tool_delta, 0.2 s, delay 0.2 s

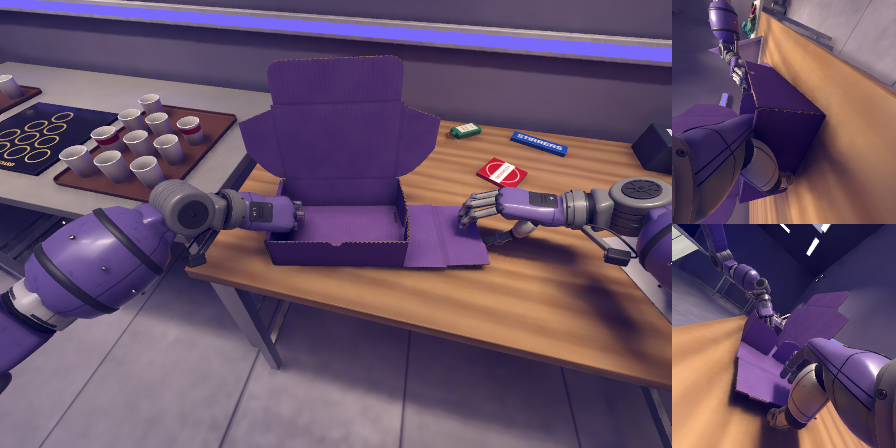R 273 436 357, -43 88 19, -83 -47 30, 47, tips 15 16 124, 21 78 125, 4 78 125, -12 79 122. L -110 454 401, 2 76 65, -100 0 4, 7, tips 13 -35 124, 21 -56 124, 4 -58 124, -13 -57 121. Base. Head 0 49. Camera 474, 0 76 65, 100 0 0

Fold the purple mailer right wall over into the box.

R507517517495503494501t500500500i500500500m500500500r500500500 L508500509501498501493t503493498i500502499m500500500r500501500 B500500500 E500500
